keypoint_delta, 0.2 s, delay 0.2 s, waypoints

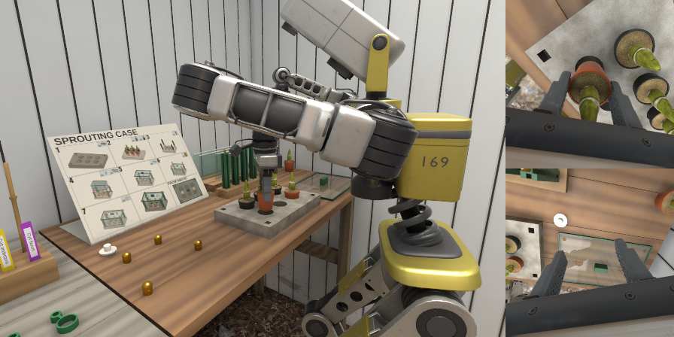R 111 135 1140, 0 100 0, 26 0 96, 64. L 29 268 755, 0 100 0, -13 0 99, 49. Base. Camera 1156, -1 25 97, 100 2 0

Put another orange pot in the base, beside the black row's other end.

R500500500 L499532499500501495499501507 B499500500
